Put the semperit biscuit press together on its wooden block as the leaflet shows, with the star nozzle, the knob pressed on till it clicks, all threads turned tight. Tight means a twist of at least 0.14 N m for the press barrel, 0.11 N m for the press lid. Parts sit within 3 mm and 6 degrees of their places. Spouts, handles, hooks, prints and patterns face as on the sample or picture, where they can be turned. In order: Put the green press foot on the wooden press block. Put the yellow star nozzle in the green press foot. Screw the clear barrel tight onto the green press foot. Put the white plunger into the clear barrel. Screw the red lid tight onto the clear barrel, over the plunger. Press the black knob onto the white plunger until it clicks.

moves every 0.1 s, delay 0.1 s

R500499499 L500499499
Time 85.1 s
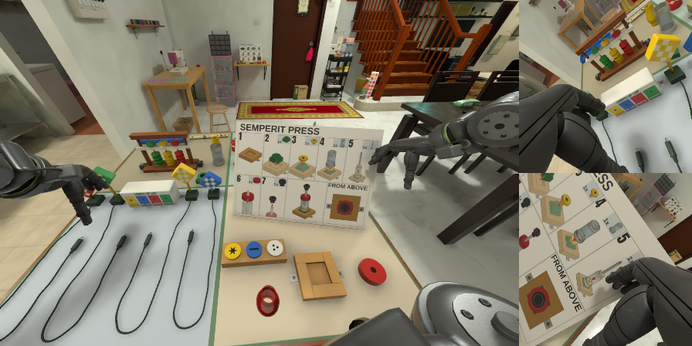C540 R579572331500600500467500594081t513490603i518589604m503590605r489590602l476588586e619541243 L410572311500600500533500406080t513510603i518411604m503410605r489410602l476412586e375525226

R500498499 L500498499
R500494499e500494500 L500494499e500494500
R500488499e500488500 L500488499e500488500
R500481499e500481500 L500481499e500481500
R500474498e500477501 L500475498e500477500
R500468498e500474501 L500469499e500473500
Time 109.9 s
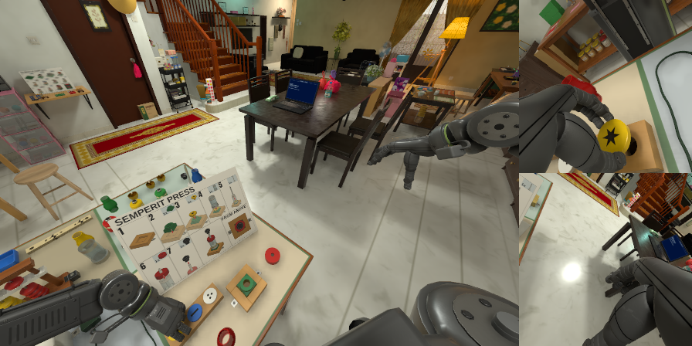C540 R579572331500600500467500594081t513490603i518589604m503590605r489590602l476588586e619542243 L440653272500600500405500532036t512484604i521436606m505435605r492466550l482466545e372574238

L525460513500480500500e498486503
L532467518500477500500e502490513
L538475523500476499500r500499499l500499499
L542483527501476499500
L544492528501476499500
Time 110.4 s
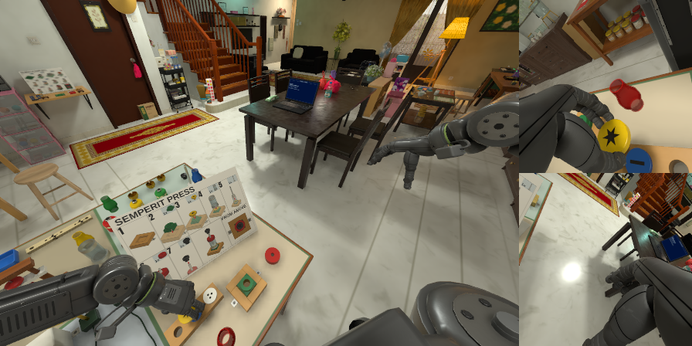C540 R579572331500600500467500594081t513490603i518589604m503590605r489590602l476588586e619542243 L453640280499600499400499502036t512484605i521436606m505435605r492465548l482465543e374570243

L543500527501476499500
L541507526501476499500t504481495i498514497r500499499
L540512525501476499500
L539515525501476499500
L539518525501475499500
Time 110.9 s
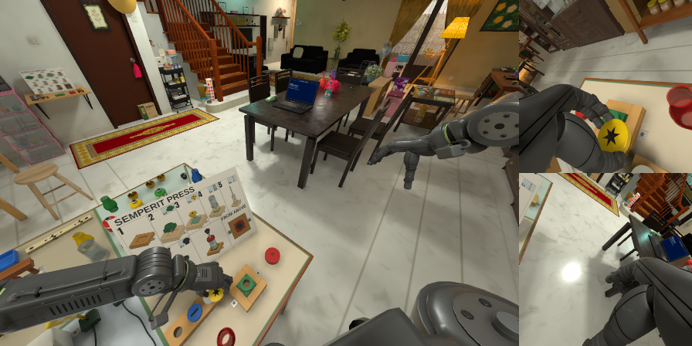C540 R579572331500600500467500594081t513490603i518589604m503590605r489590602l476588586e619542243 L469642290499600499405499469036t513484604i521436606m505435605r492464547l482465543e382577256

L537521524501475499500
L535523522501476500500
L531522517501479500500
L525519513501483500500
L517514508502488500500
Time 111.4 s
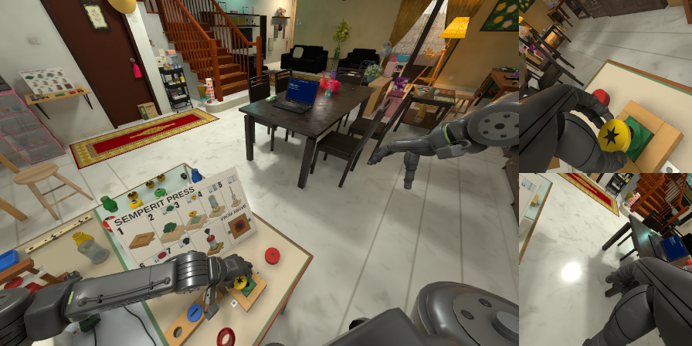C540 R579572331500600500467500594081t513490603i518589604m503590605r489590602l476588586e618542243 L483650299500600499418499442036t513484604i521436606m505435605r492464547l482465543e394593262

L509508504
L504503501501497500500
L501501500
hold
hold
hold
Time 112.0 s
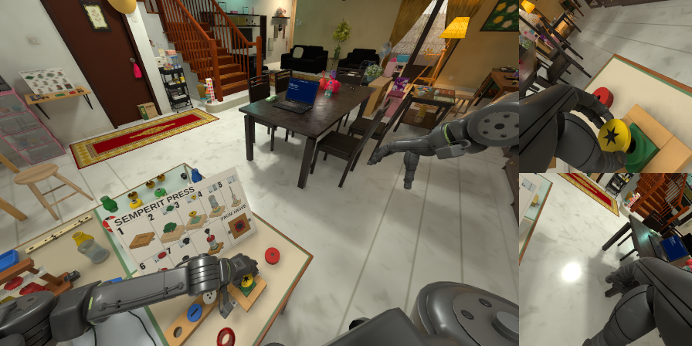C540 R579572331500600500467500594081t513490603i518589604m503590605r489590602l476588586e618542243 L486653300500600500422500437036t513484604i521436606m505435605r492464547l482465543e397596262

L499502499500500498500
L498503498500500497500
L498505498
L498506498500500498500
L499507499
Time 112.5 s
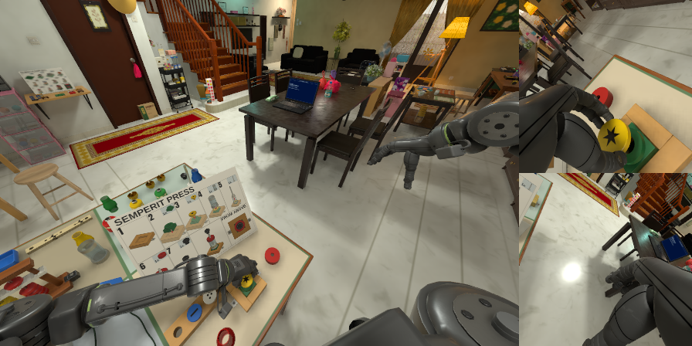C540 R579572331500600500467500594081t513490603i518589604m503590605r489590602l476588586e618542243 L486654300503600500422502437036t513484604i521436606m505435605r492464547l482465543e397597261

L499507499
L499507499
L499507499
L499506499
L500506499
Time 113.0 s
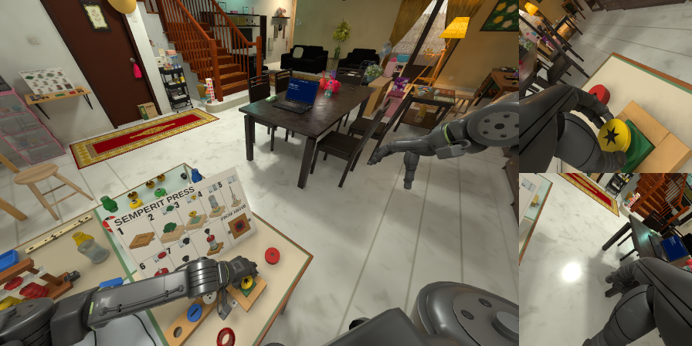C540 R579572331500600500467500594081t513490603i518589604m503590605r489590602l476588586e618542243 L485657300503600500422502438036t513484604i521436606m505435605r492464547l482465543e397598260

L500506498e502500501
L500507498
L499507499
L499507499
hold
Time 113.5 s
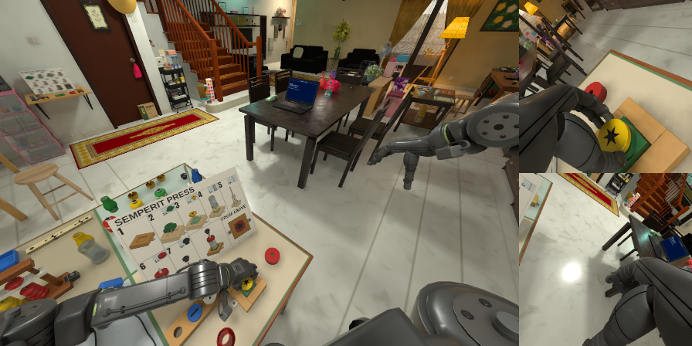C540 R579572331500600500467500594081t513490603i518589604m503590605r489590602l476588586e618542243 L485660300503600500422502437036t513484604i521436606m505435605r492464547l482465543e398599260

hold
L500499499
hold
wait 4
L499500498t502487497i498511498m500503499
Lt501496500i499503500m500501500
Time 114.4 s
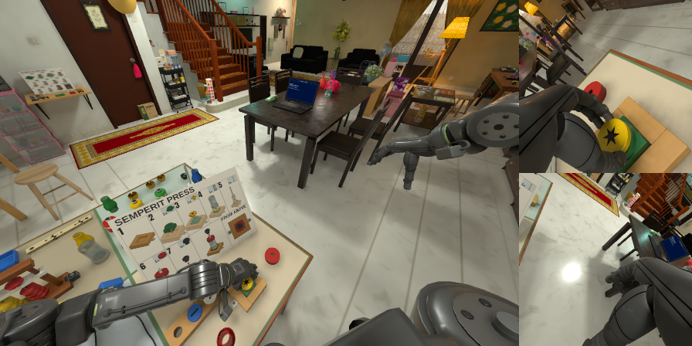C540 R579572331500600500467500594081t513490603i518589604m503590605r489590602l476588586e618542243 L486660300503600500422502437036t513484604i521436606m505435605r492464547l482465543e398599260

Lt500501500i500499500m500499500
Lt500501500i501498500m500498500
Lt500501500i500498500m500498500
Lt500502500i500498500m500497500
Lt500507500i500495500m500494500r500500501l500500501
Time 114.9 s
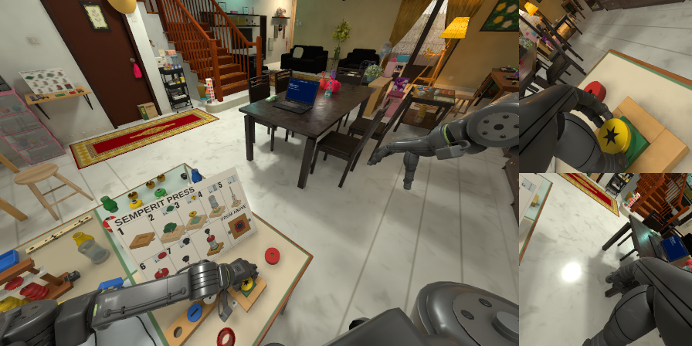C540 R579572331500600500467500594081t513490603i518589604m503590605r489590602l476588586e618542243 L485660300503600500422502437041t513487604i521433606m505432605r492464547l482465543e398599260

Lt500506500i500496500m500496500r500500503l500501503
Lm500499500r500501503
Lr500501505l500501504
L500497499
L499488499500499500500l500500502
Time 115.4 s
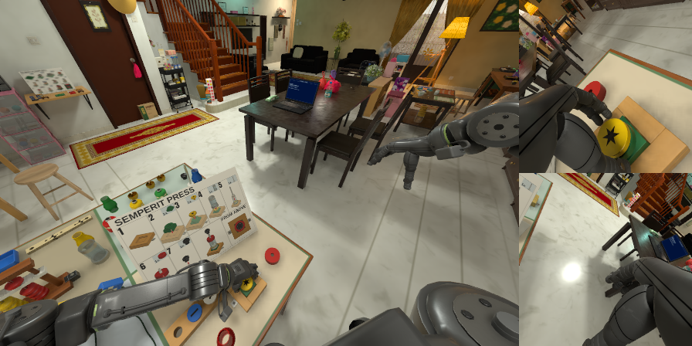C540 R579572331500600500467500594081t513490603i518589604m503590605r489590602l476588586e618542243 L486660300503600500422502437051t513492604i521429606m505429605r492466553l482466547e398599260

L495477500500498500500t500503500i499497499m500496500r500500502l500500501
L481465502500492500500t500505500i499494499m500494500l500500501
L465457504500486500500t500505500i500495500r500501502l501501502
L453453505500480500500i500497500
L446451506500477500500
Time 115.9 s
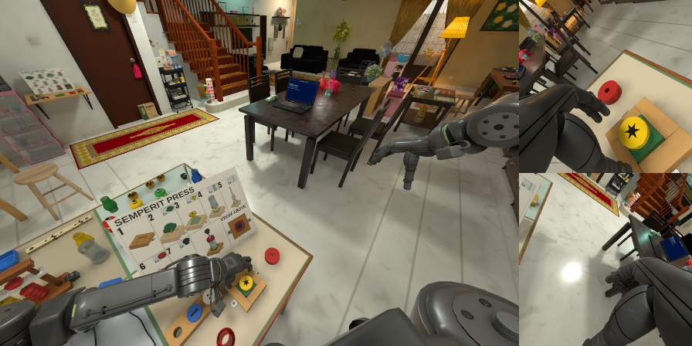C540 R579572331500600500467500594081t513490603i518589604m503590605r489590602l476588586e618542243 L477647301503600500431502428061t513497604i520423605m505424605r492466555l482467550e390594256

L443451507500475500500e467470475
L443450508500475500500
L443450509500474500500
L443449509500474500500
L443450509500474501500
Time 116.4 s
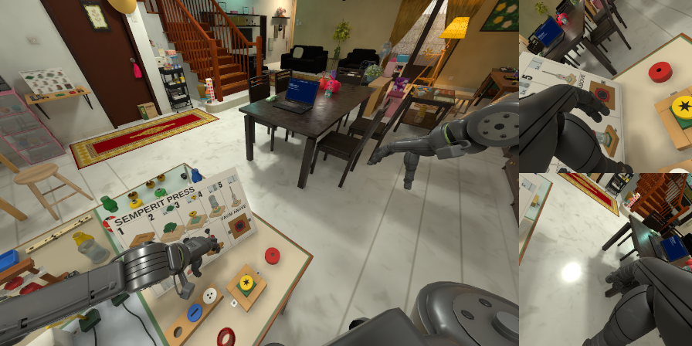C540 R579572331500600500467500594081t513490603i518589604m503590605r489590602l476588586e619542243 L453625306503600501463502407062t513498604i520423605m505423605r492467555l482467550e378581246

L443450510499474501500
L443450511499474501500
L442451512500474501500
L441453513500474501500e489469483
L438457514500475501500e490466483
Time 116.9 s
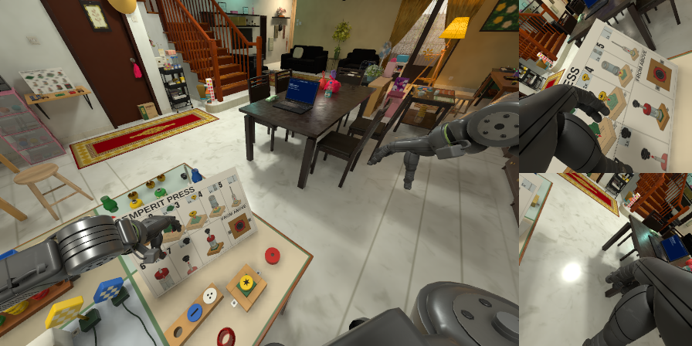C540 R579572331500600500467500594081t513490603i518589604m503590605r489590602l476588586e619542243 L430606312502600501498502400062t513498604i520423605m505423605r492467555l482467550e372570238

L435462515499476501500e492468485
L433469515499477501500e493473484
L430478515499478501500e495478486
L428487514500479501500
L426496513500480501500
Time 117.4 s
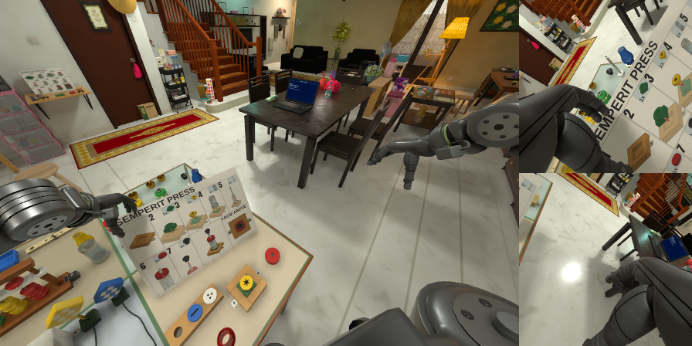C540 R579572331500600500467500594081t513490603i518589604m503590605r489590602l476588586e619542243 L405596318501600500526500403062t513498604i520423605m505423605r492467555l482467550e369559232

L426504512500482501500
L427513511500483501500
L429521510500484501500
L431530509500484501500
L435537509500485501500
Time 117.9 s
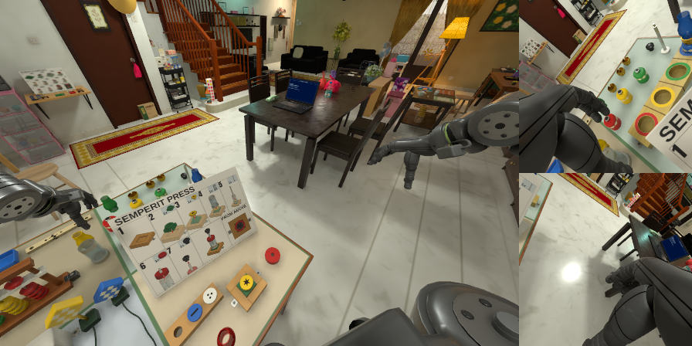C540 R579572331500600500467500594081t513490603i518589604m503590605r489590602l476588586e619542243 L376601324501600500548500412062t513498604i520423605m505423605r492467555l482467550e369560229

L440546507500486501500
L446552507500486501500
L451558505500487501500
L456562505500487501500
L461564503500487501500
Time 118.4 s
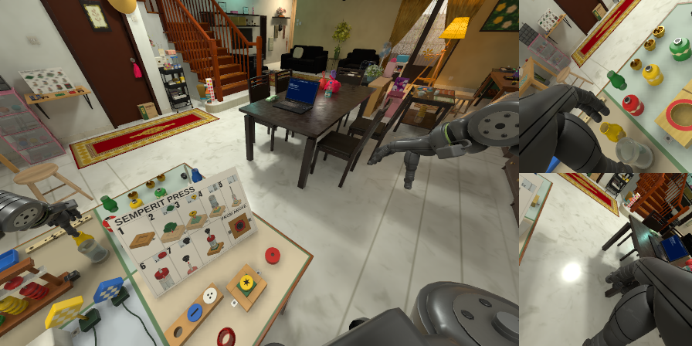C540 R579572331500600500467500594081t513490603i518589604m503590605r489590602l476588586e619542243 L353624328501600499566499424062t513498604i520423605m505423605r492467555l482467550e370567234

L466562502500488502500
L473554500500489502500
L481542498500491502500
L490526498501493501500e506509511
L496514498
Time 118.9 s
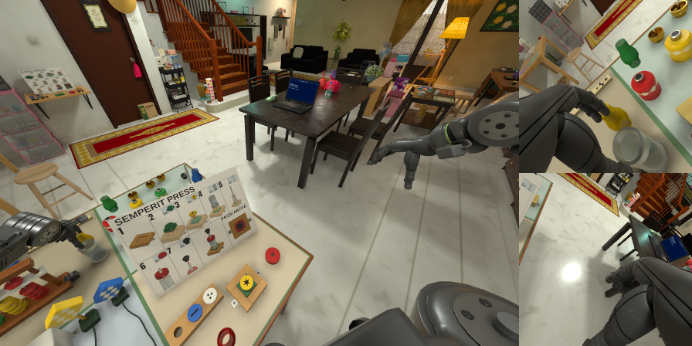C540 R579572331500600500467500594081t513490603i518589604m503590605r489590602l476588586e619542243 L344641328500600499575499434062t513498604i520423605m505423605r492467555l482467550e374576241

hold
hold
L500500499
hold
L501501499
L501503500
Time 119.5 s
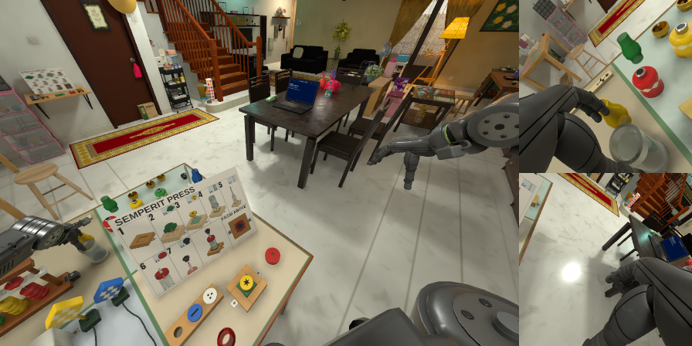C540 R579572331500600500467500594081t513490603i518589604m503590605r489590602l476588586e619542243 L343643328500600500576500435062t513498604i520423605m505423605r492467555l482467550e375576241

L502505500
L502506500
L502507500
L502507500
L502507499
